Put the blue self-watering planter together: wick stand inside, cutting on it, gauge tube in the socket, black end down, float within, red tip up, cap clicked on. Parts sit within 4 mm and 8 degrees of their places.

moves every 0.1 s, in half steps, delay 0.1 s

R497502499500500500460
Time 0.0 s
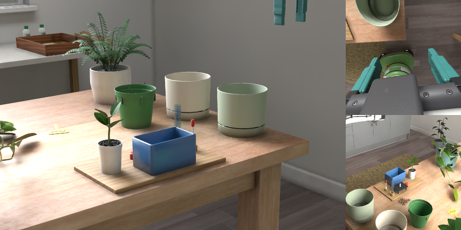C516 R579544661500600500570500571094e518496600

R485506495500502500460
R469510488500506500460
R448520476500514500500
R426528463499522498500
R412534456499528498460e481508439
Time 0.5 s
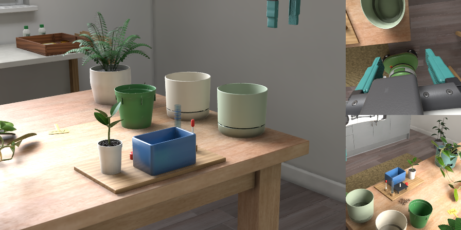C516 R572546657500600500576500565080e516497594

R407538452500530500465
R406542450500530500500
R405544448500530500500
R406548450500528500500e497506438
R409548451500526500500
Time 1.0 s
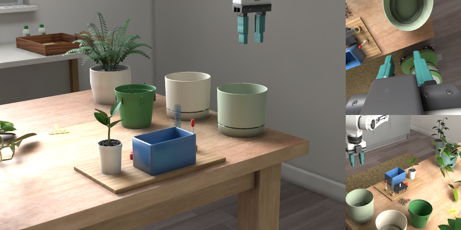C516 R548556644500600501590499543040e510503569

R409550451498522501500
R410552450498520501500
R408552453500518500500e507510454
R408554453500516500500e507506458
R407554456500514500500e507506465
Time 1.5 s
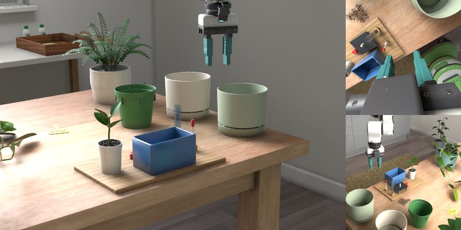C516 R524569632501600500597499525040e511508550

R408554458500512500500e507508470
R408556461500510500500
R407558463
R409564467500504500500
R412568472501504502500
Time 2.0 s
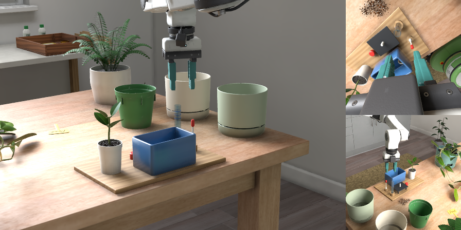C516 R500583621501600500599499516040e514513541

R424576479501504502500e504520510
R439584486
R461578494
R481560500
R492536502
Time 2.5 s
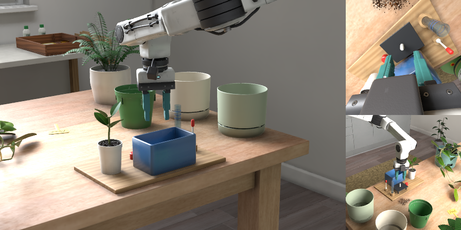C516 R485602617501600500599499514040e516522544

hold
hold
hold
hold
R494506501
R492508502
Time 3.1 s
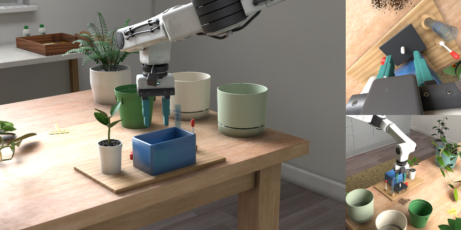C516 R485605617500600500599500514040e517524545

R492508502
hold
hold
hold
R497516502500500500488
R497530502
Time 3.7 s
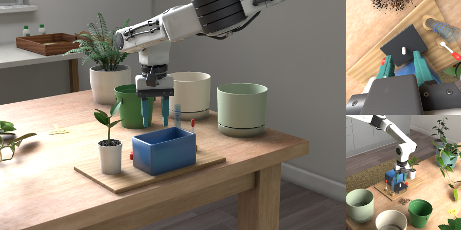C516 R484606617500600501599500514040e517524546

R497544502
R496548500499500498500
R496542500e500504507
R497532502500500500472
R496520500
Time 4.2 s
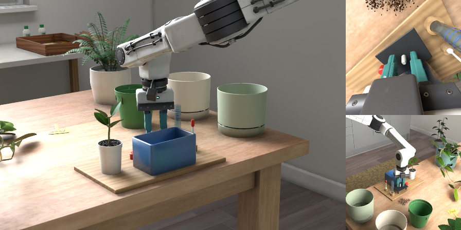C516 R485615617500600500599500514024e518529549

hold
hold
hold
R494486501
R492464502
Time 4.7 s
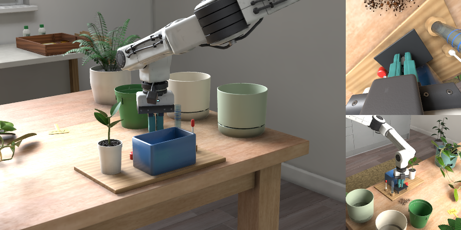C516 R485616617500600500599500514008e518530549

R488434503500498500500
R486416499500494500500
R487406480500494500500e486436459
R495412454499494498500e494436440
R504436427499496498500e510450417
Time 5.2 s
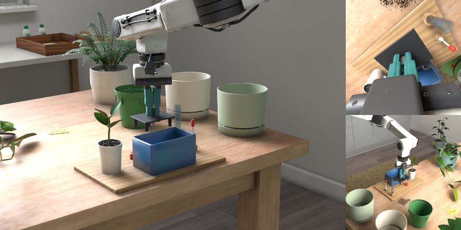C516 R483595614499600500598501517009e516520543

R513464407499496498500e525466403
R517496402e535482404
R518520411499498498500e537496419
R514536442e529506447
R505536471e516506473
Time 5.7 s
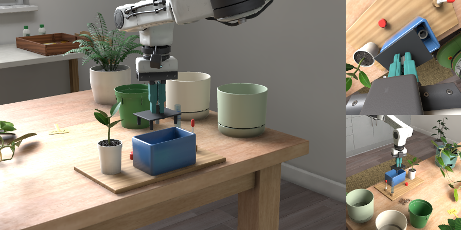C516 R487590591500600500598500520008e521515522

R499526491e507502489
Re502492492
hold
hold
R494518499
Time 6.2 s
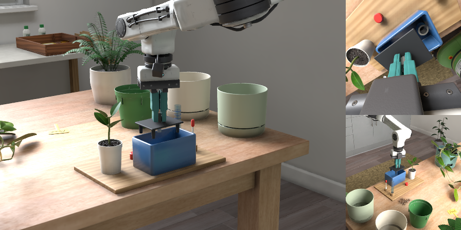C516 R488594589500600500598500520008e523517519

R494532499497502499500
R496542500
R497546502
R496550500
R496554500
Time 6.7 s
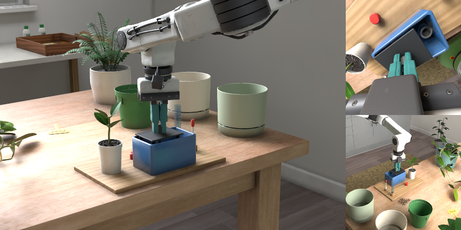C516 R488602589500600498598500520008e524521521

R496554500
R496550500e504512502
R496538500e501504502
R496528500
R496516500
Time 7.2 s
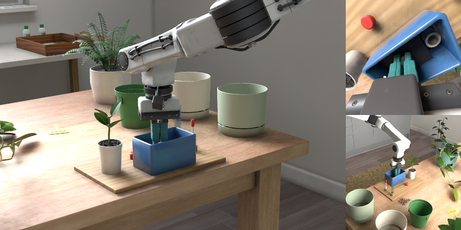C516 R488614589500600498598500520008e525527524

R496508500
hold
hold
R496506500500500500520
hold
R496504500
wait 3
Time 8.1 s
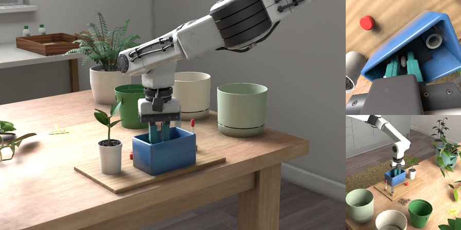C516 R488614589500600498598500520023e525528524

hold
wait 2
R496488500
R496468500502500499540
R496442500506500501540
R497422499513500502540
